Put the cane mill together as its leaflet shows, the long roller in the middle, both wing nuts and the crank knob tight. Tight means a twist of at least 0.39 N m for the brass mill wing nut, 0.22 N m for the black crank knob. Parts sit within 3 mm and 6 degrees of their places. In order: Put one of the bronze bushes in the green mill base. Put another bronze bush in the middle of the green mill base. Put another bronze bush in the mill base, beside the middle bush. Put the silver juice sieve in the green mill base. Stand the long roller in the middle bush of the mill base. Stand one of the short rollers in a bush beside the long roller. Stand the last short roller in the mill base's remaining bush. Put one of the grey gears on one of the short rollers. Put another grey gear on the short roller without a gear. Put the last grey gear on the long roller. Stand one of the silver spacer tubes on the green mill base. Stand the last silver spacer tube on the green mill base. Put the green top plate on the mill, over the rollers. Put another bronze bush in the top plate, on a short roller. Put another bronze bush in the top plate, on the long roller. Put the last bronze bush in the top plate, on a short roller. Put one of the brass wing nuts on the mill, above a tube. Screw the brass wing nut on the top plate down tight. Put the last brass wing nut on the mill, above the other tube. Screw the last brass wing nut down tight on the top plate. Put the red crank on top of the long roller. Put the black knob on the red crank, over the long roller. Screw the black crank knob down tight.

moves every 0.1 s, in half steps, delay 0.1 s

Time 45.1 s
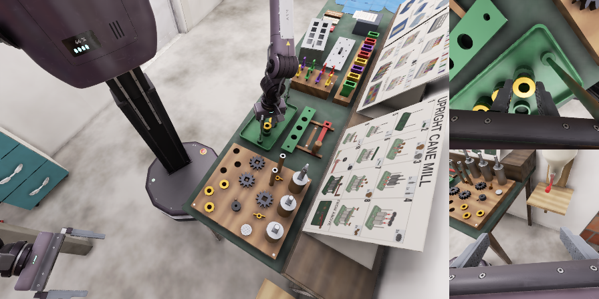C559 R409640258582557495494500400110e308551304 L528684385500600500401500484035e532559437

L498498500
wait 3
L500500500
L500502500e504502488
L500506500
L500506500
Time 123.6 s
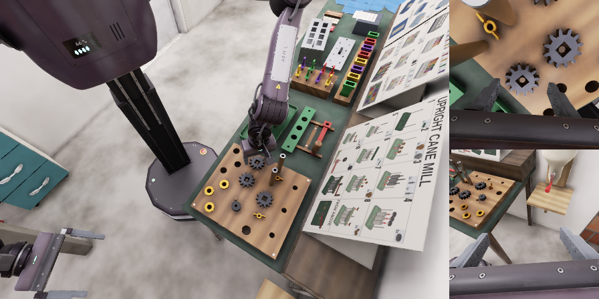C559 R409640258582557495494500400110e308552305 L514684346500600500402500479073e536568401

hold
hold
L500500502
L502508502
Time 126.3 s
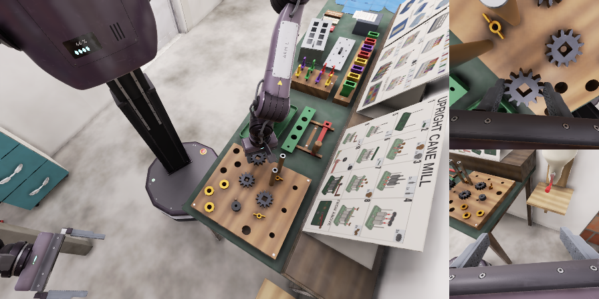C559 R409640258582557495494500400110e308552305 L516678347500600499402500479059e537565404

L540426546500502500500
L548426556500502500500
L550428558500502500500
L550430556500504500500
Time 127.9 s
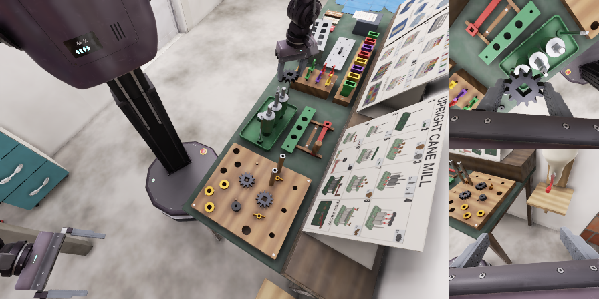C559 R409640258582557495494500400110e308552305 L545637404500600499401500485059e513541465

L496576520
L498564506
L500538502
L498516502
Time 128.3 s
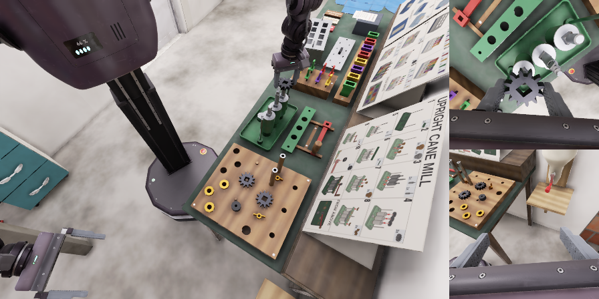C559 R410640258582557495494500400110e308552304 L545651407500600500401500485059e516541463

hold
hold
hold
hold
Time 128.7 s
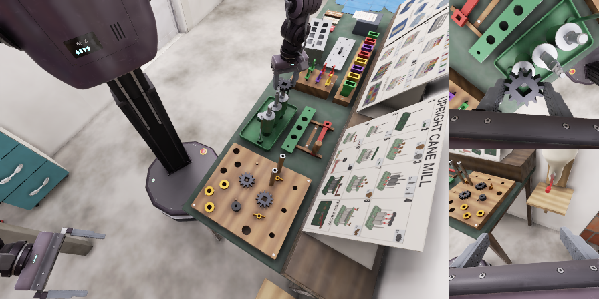C559 R409640258582557495494500400110e308552305 L544651407500600499401500484059e516541463

hold
L498498500
L496496500
L496496500
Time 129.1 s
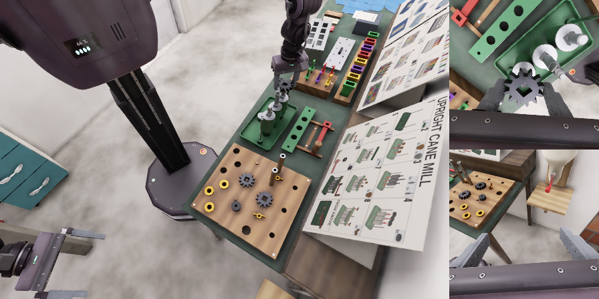C559 R409640258582557495494500400110e308552305 L544651407500600499401500485059e516541462

hold
hold
L500502500
L502506502
L500514502
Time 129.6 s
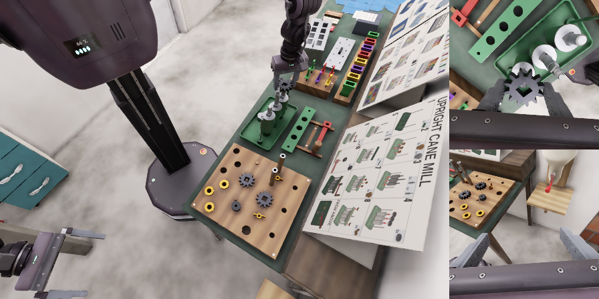C559 R409640258582557495494500400110e308552305 L545652406500600499401500484059e516542462

L498522500500498498500
L498530502
L500536502500500500500
L500530500
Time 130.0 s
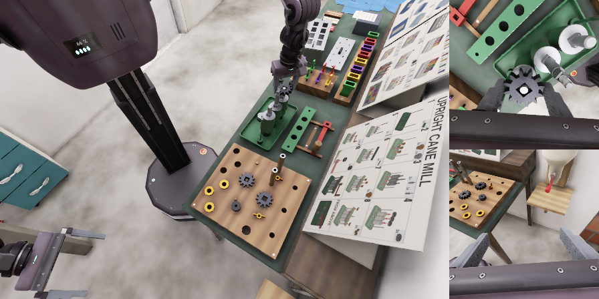C559 R409640258582557495494500400110e308552305 L545658407501600500401500484059e519543459

L498520502
L498516502
L498514502
L498514500
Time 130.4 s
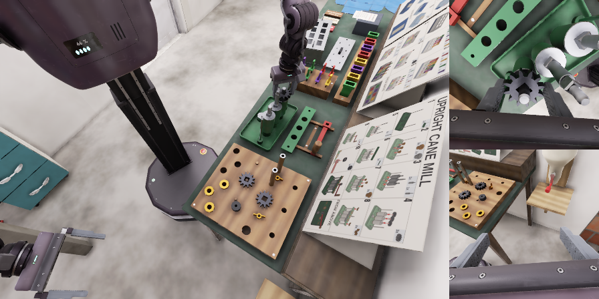C559 R409640258582557495494500400110e308552305 L545663407500600500401500484059e521544457

L498510500
L498506502
hold
hold
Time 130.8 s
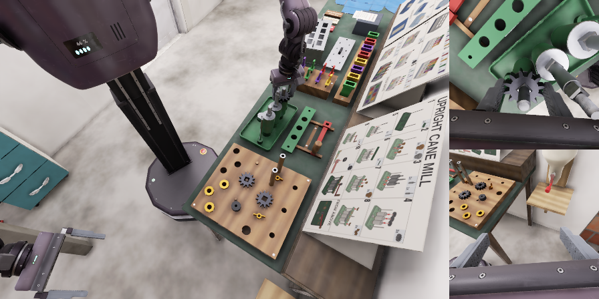C559 R409640258582557495494500400110e308552305 L545665407500600500401500484059e522544456

hold
L500498502
hold
hold
hold
L498500500500500500513
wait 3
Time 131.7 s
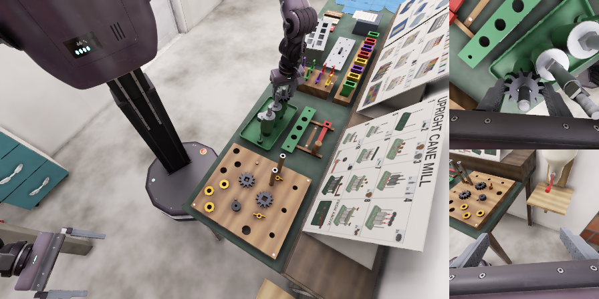C559 R409640258582557495494500400110e308552305 L545665407500600500401500484059e522544456

hold
hold
L500498502
L500486502
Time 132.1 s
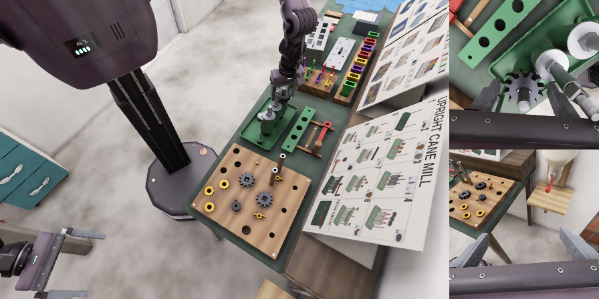C559 R409640258582557495494500400110e308552305 L545665406500600500401500484072e522544456

L498470502
L496450502
L496436500
L492422492
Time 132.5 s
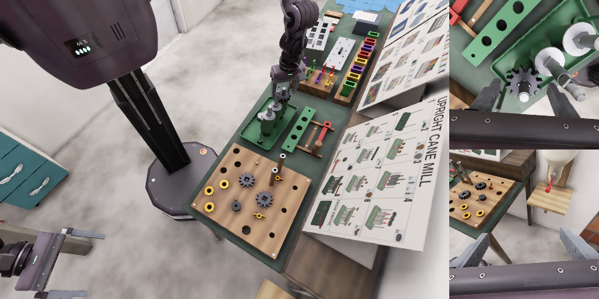C559 R409640258582557495494500400110e308552305 L545657407500600500401500484072e518541460

L486412484
L474418468
L462432450
L452464432500502500500
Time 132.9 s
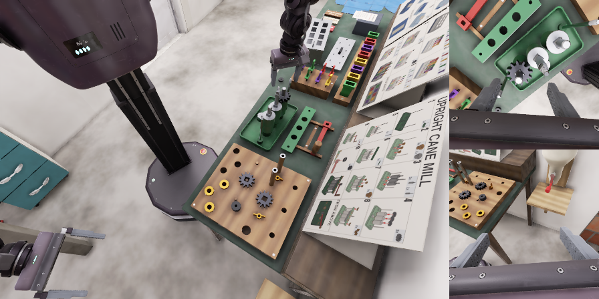C559 R409640258582557495494500400110e308552305 L541639401500600500401500484072e515540463

L446498420500504500500
L446522416500506500500
L450534418500508500500
L454542420500510502500
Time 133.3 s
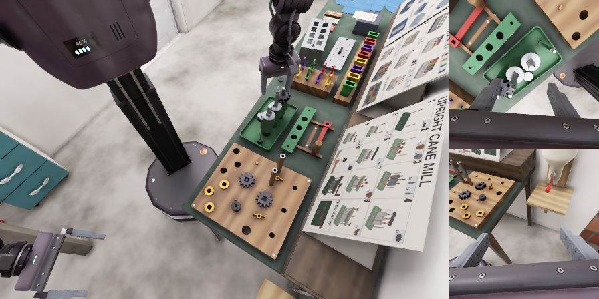C559 R409640258582557495494500400110e308552304 L530640383501600500401501487072e527545450

L456546420500512500500
L460550420500512500500
L462552422500514500500e534536400
L462552422498514500500
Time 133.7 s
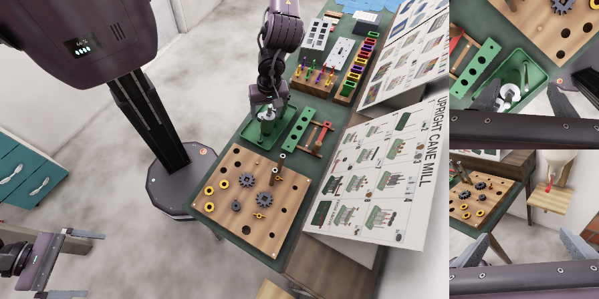C559 R409640258582557495494500400110e308552305 L520651365500600500400500496072e536554429

L464552422498514500500
L462554424500514500500
L464552422500514500500
L464554424498514500500
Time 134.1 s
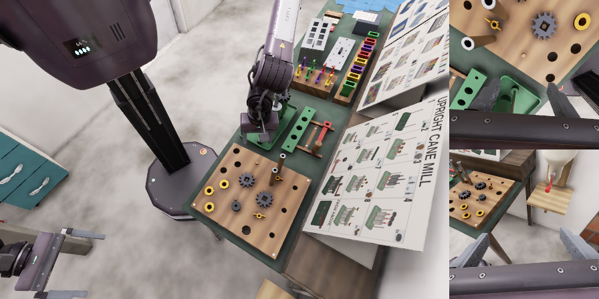C559 R409640258582557495494500400110e308552305 L512663348500600500400500507072e537564407

L464556426498512500500
L468560434500510500500
L474564444500510500500e470536424
L484554466498508500500e476526450
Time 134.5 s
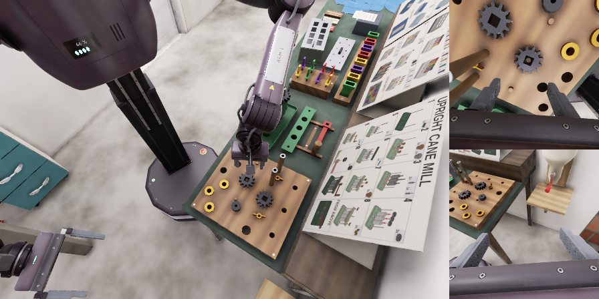C559 R409640258582557495494500400110e308552305 L505676332500600501401500516072e532573389

L494538488e486518478
L500520500
L500506504
hold
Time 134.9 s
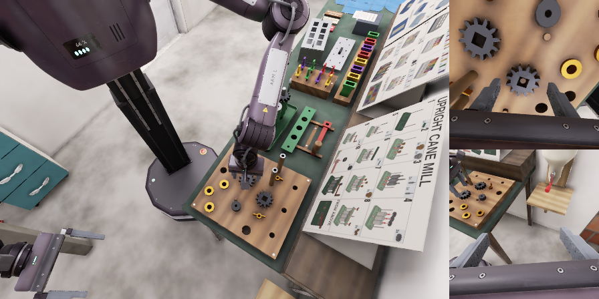C559 R409640258582557495494500400110e308552305 L504684328500600500402500519072e530575386

hold
hold
hold
L502498504
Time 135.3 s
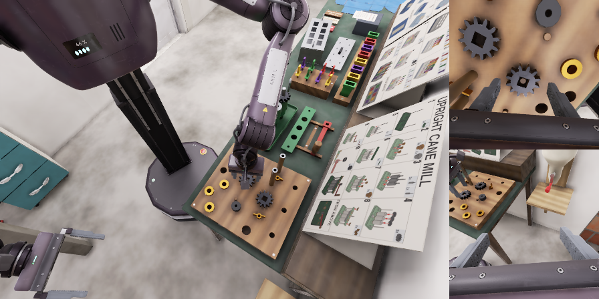C559 R409640258582557495494500400110e308552305 L503684328500600500402500519072e530575386

hold
hold
hold
L502506504
L502516504
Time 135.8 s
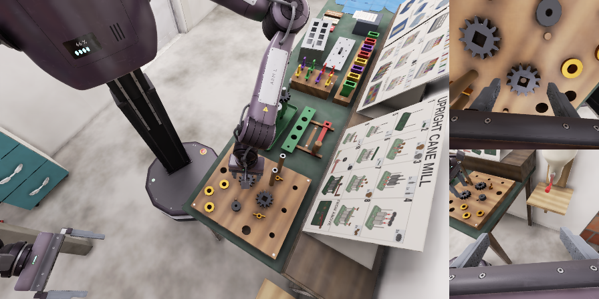C559 R409640258582557495494500400110e308552305 L504684329500600500402500518072e530575387

L502524504
L502528504
L500524502500500498500
L500518502
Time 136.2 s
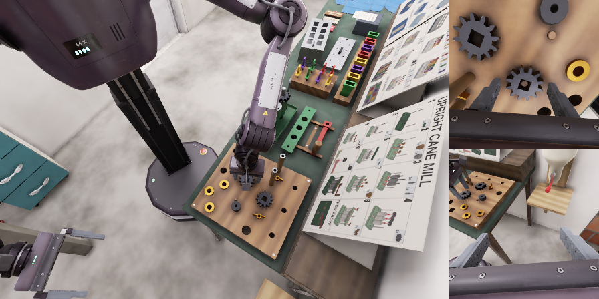C559 R409640258582557495494500400110e308552305 L504689329500600500402500518072e528578386

L500508502
hold
hold
hold
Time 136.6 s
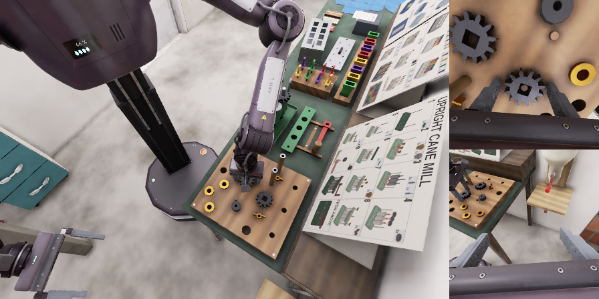C559 R409640258582557495494500400110e308552305 L504691329501600500402501518072e528579385

L500500502500500500475
hold
hold
hold
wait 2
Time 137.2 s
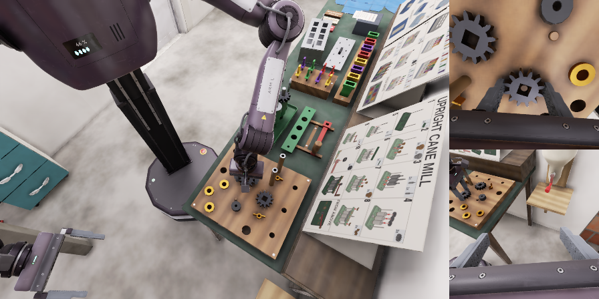C559 R409640258582557495494500400110e308552305 L504691329501600500402501518060e528579385

L502492502
L502484502
L500474502
L500466504
L504456506
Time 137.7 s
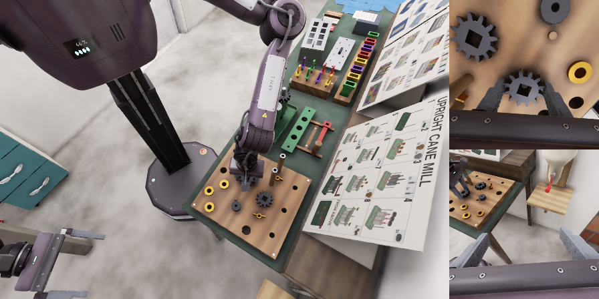C559 R409640258582557495494500400110e308552305 L504687329501600500402501518059e529576387

L506446512
L514438524500504502500e522464528
L524430540500506502500e528454546
L530426556500508500500
